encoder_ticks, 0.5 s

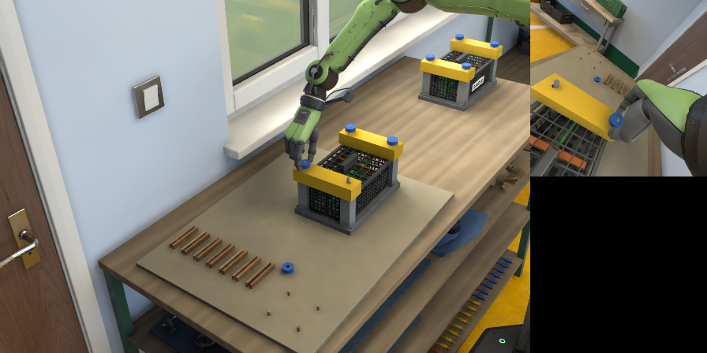R joints -53 94 67 24 92, 367 -629 170, 0 0 -100, 100 3 0, 19, tips 16 23 124, 15 70 126, 6 45 70, -10 42 61. Torso joints 866. Base. Camera 1449 209 1037, -62 -56 -55, -64 77 -6
1445,3115,2810,2321,3098,19,16,23,124,15,70,126,6,45,70,-10,42,61,866,0,0,2048

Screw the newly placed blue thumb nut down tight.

1445,3116,2811,2319,3099,1,2,36,124,29,56,125,6,45,69,-10,42,61,866,0,0,2048
